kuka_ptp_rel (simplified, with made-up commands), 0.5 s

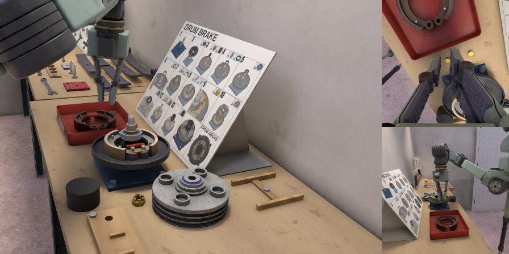R joints 37 114 -71 116 -58 95 -4, 557 184 124, -5 0 -100, 100 -2 -5, 14. Torso joints 568. Base. Camera 672 -670 410, 9 92 -39, 100 -7 7

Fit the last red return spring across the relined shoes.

PTP_REL {A1 -10.47, A2 -4.07, A3 -3.72, A4 3.30, A5 -4.58, A6 -12.04, A7 65.58}
